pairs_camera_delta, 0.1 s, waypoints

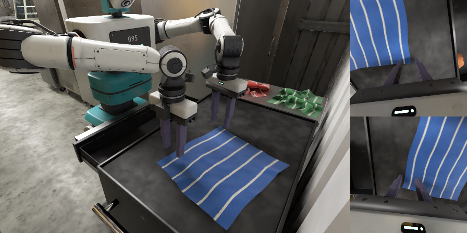R -5 94 577, 1 85 53, 72 36 -59, 45. L 165 14 705, 1 85 53, -64 -40 65, 47. Base. Camera 1382, 0 -85 -53

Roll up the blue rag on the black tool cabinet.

R: position x=-4 y=+19 z=+7 rotation rx=-0.1 ry=-0.1 rz=+0.1 | L: position x=-10 y=+26 z=-1 rotation rx=-0.5 ry=-0.3 rz=-0.9 | base forward=+0 left=+0 turn_left=+0.0
